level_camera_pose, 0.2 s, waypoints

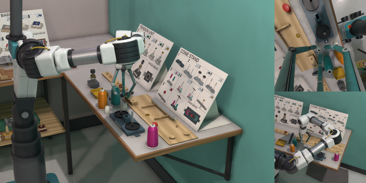R -68 938 2020, 0 100 0, -89 0 46, 33, tips 0 -23 199, 20 11 199, -20 11 199. Base. Camera 1037, 0 41 91, 100 0 0
R483735755500600500411500546033t500500500i500500500m500500500 B500500500

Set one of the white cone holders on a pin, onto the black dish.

R484743762500600500411500546032 B500499500
